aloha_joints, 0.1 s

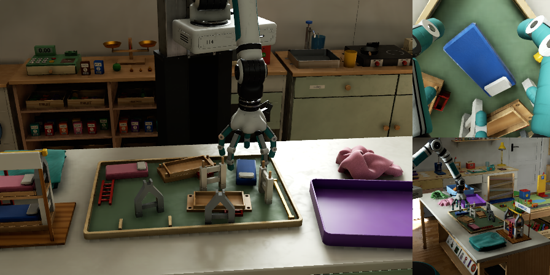R joints 13 47 105 0 28 16, 559 -113 66, 0 0 -100, 88 -48 0, 132, tips 0 -75 147, 70 -23 147, 43 59 147, -43 60 147, -70 -23 147. Torso joints 697. Base. Camera 1607 -716 703, -82 37 -43, 41 91 0
[0.223, 0.819, 1.831, -0.005, 0.491, 0.279, 0.83, 0.000, -0.075, 0.147, 0.070, -0.023, 0.147, 0.043, 0.059, 0.147, -0.043, 0.060, 0.147, -0.070, -0.023, 0.147, 0.697, 0.000, 0.000, 0.000]

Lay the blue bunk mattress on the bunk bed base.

[0.223, 0.833, 1.829, -0.004, 0.478, 0.278, 0.84, 0.000, -0.075, 0.147, 0.071, -0.023, 0.147, 0.043, 0.059, 0.147, -0.044, 0.060, 0.147, -0.070, -0.023, 0.147, 0.697, 0.000, 0.000, 0.000]
